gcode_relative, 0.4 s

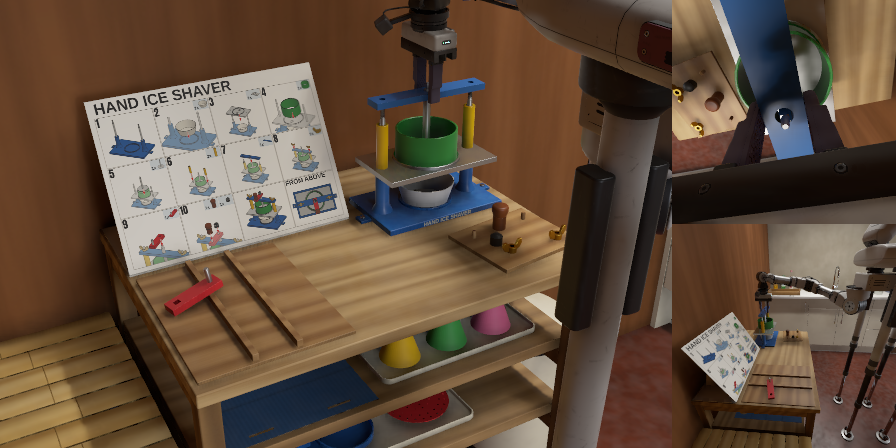R 819 -60 227, 0 0 -100, 100 4 0, 36. Camera -430 697 740, 80 -36 -47, -43 -90 -2

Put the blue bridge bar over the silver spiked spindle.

G91 G1 X-0.5 Y-0.3 Z-9.2 A0.0 B0.0 C0.0 S0.2
